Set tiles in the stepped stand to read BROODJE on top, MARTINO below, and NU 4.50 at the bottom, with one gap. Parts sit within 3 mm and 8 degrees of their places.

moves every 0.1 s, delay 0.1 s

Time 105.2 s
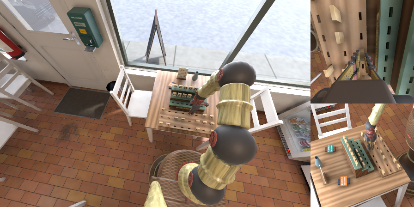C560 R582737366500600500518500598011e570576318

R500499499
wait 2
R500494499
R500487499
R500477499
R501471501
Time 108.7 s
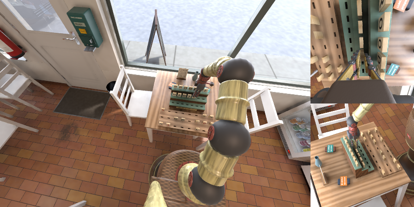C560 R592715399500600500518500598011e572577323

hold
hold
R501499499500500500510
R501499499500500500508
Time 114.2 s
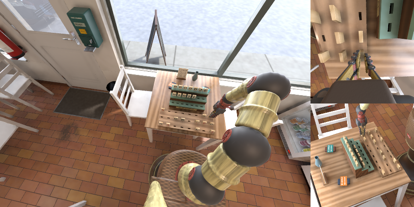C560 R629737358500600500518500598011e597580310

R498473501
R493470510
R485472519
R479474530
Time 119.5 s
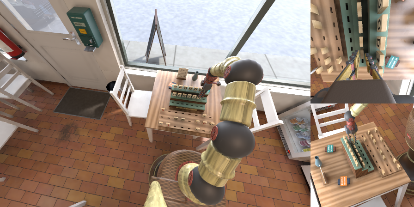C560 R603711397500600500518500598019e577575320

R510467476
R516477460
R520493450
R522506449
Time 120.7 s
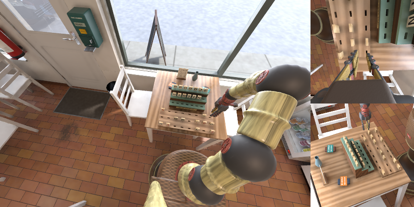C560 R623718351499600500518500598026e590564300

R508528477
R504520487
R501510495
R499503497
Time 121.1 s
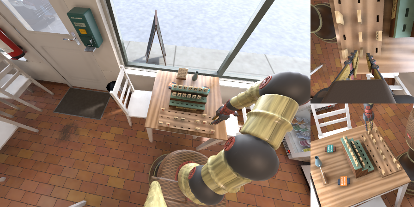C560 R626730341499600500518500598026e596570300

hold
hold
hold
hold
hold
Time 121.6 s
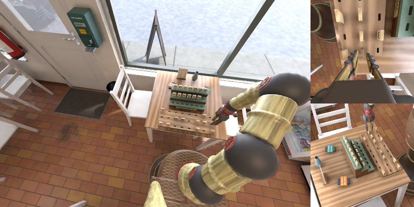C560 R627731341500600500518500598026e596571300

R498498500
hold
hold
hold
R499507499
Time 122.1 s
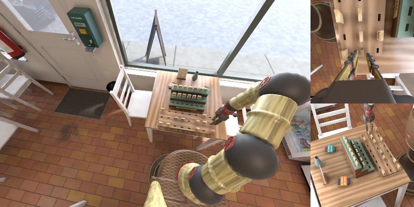C560 R626731341500600500518500598026e596571300

R499515499500500500474
R499516498
R499508500
R499502499
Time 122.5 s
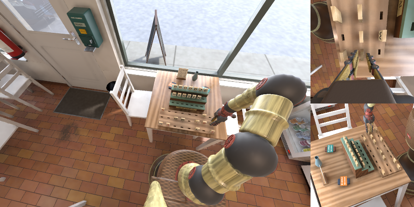C560 R626737341499600500518500598026e598574302

hold
R499498499
hold
hold
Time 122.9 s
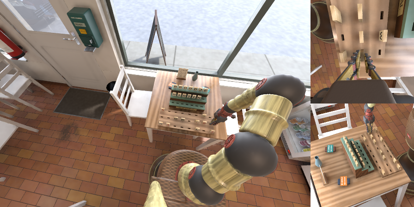C560 R626737341500600500518500598012e598575303

hold
R499492500
R499486500
R500477500
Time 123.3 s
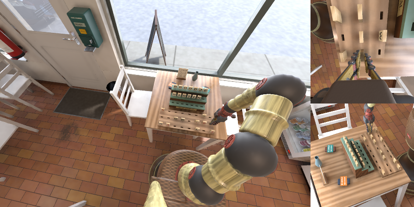C560 R626736341499600500518500598011e598575302

R499472502
R496470514
R492472528
R490474542
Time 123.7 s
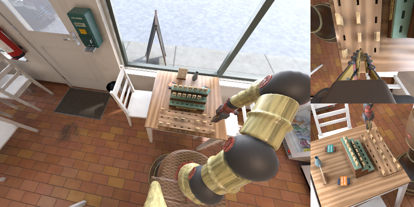C560 R626725345500600500518500598011e594568300

R488475548
R488476550
R487477549
R488477550
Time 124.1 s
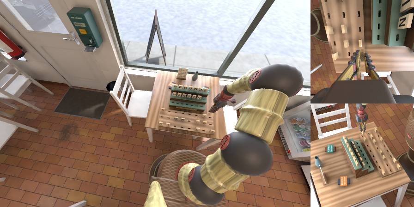C560 R621716364500600499518501598011e588567304

R487479550
R488481551
R488484549
R490490542
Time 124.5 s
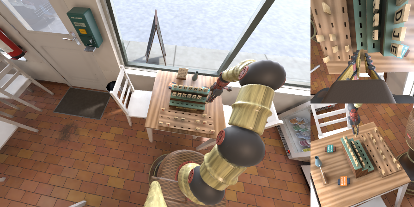C560 R617708385500600499518501598011e584569312

R492498531
R495506516
R498509504
R500506498
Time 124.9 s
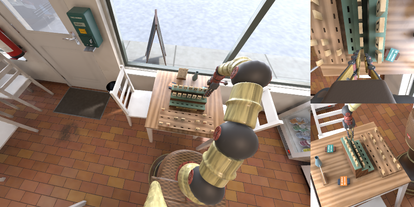C560 R614709395499600499518501598011e582575318

hold
R500499499
hold
hold
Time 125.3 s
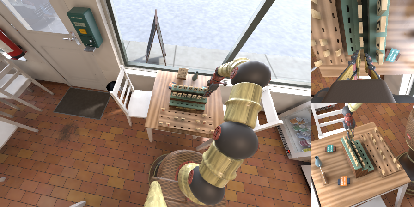C560 R614710396499600500518500598011e583576318

hold
R500499498
R500502498
R499504498
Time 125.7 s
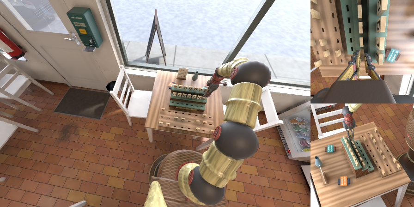C560 R614710395499600500518500598011e583576318

R499505499
R499504499
R500504499
R500504499
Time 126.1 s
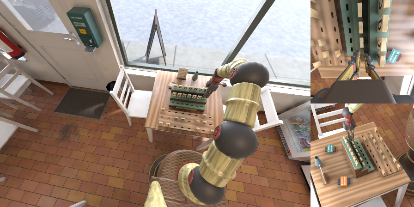C560 R614713395499600500518500598011e583577319

R500504499
R499504499
R499506499
R499507499
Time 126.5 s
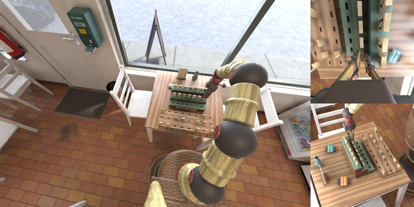C560 R614715396499600500518500598011e583579320

hold
hold
hold
hold
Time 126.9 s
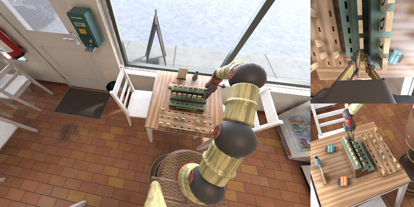C560 R614717395500600500518500598011e583580320

hold
R500499498
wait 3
R500499499500500500510
R500499499500500500508
hold
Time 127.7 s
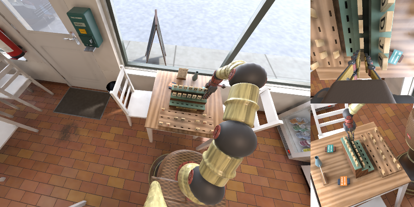C560 R614717395499600500518500598011e584580320

hold
hold
hold
R499496499
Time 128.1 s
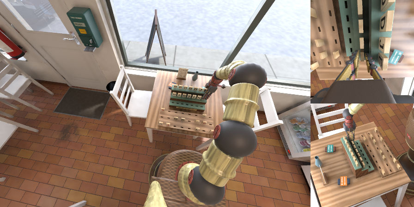C560 R614717395499600500518500598019e584580320

R499492499
R499486499
R500479499
R498472498
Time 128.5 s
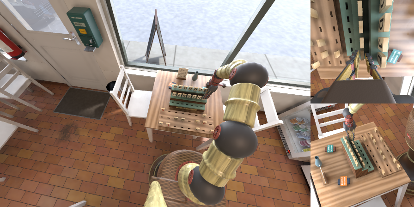C560 R614714395499600500518500598019e583578319

R495464496
R486461492500500500507
R473461486
R460469478499500500500
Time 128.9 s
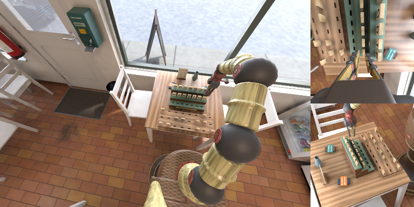C560 R610700393500600501518499598019e580570314

R451481474
R448493472
R447501472
R448506472
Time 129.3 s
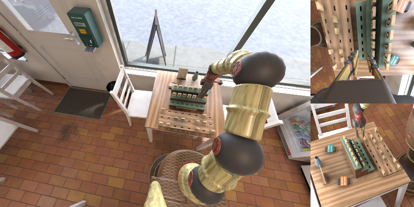C560 R591694383500600500518500598026e570558306

R449509472
R450512472
R450514472
R450517472
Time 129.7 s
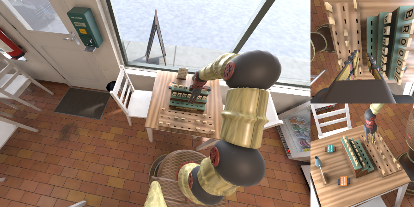C560 R570698373500600500518500598026e560554301

R451518472
R452519473
R453520473
R454521474
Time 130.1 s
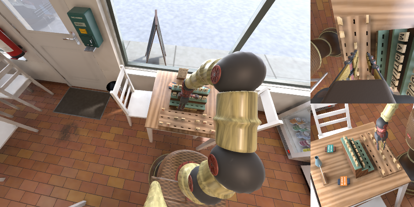C560 R550706362500600500518500598026e551553299

R454523474500500500500
R454525474
R454527474
R457527476
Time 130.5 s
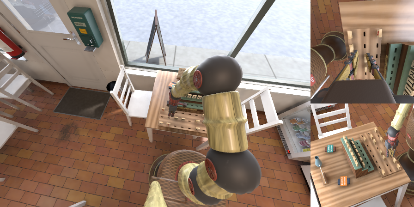C560 R531717352501600500518500598026e540556300

R461527478
R467526481
R478522487
R488515493
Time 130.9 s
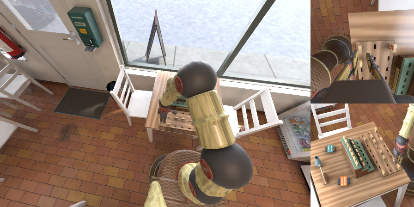C560 R516728344501600500518500598026e529562303

R496507497
hold
hold
hold
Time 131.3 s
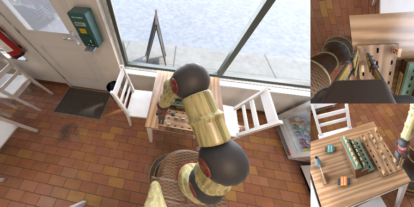C560 R513731343500600500518500598026e527566305

hold
hold
R502498499
hold
hold
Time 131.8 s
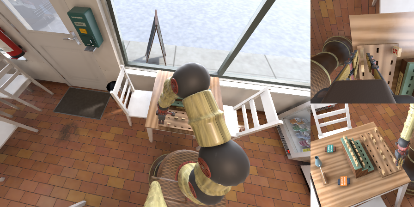C560 R514731343500600500518500598026e527566305

hold
R501508499
R500516499500500500474
R501516498
R500507500
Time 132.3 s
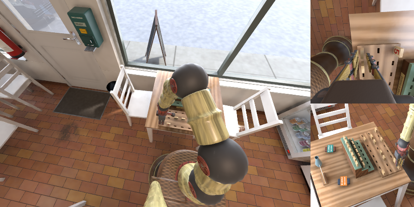C560 R514735343500600500518500598026e526568307

R501502499
hold
hold
hold
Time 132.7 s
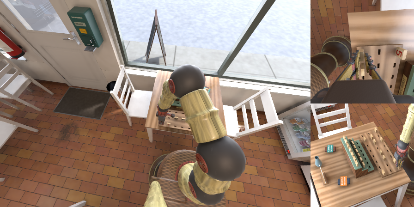C560 R514737343500600500518500598012e526570308

hold
hold
R501492498
R501485498
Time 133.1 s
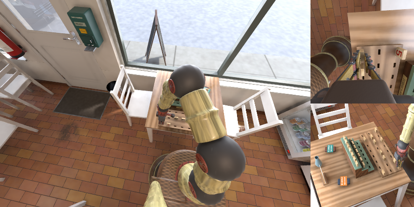C560 R514737343500600500518500598011e526570308

R500477499
R502473502
R509474515
R518479528
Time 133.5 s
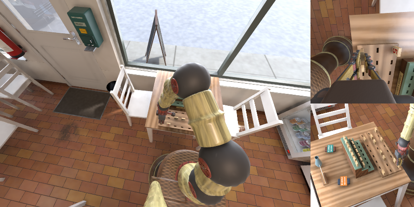C560 R514730343500600500518500598011e527564304

R524484540
R528486545
R529487547
R529487547
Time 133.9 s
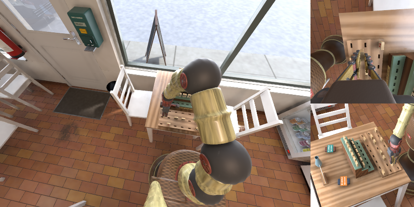C560 R523723358500600499518501598011e534563307

R529489547
R529491547501500500500
R529493547
R528495545
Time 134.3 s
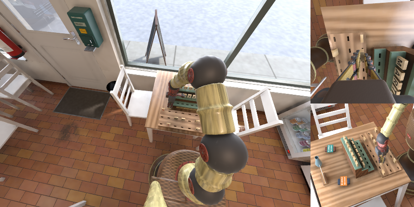C560 R534719377500600499518501598011e542567314

R524500536
R517505526
R509509513
R503510504
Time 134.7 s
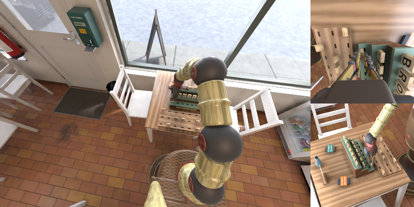C560 R544719392499600499518501598011e547573321

R501507499
hold
hold
hold
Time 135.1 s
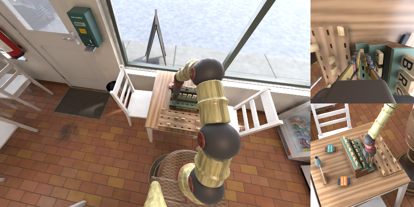C560 R545723394500600500518500598011e547576323

R500499499
R500502499
R500504499
R501505499
R501504499
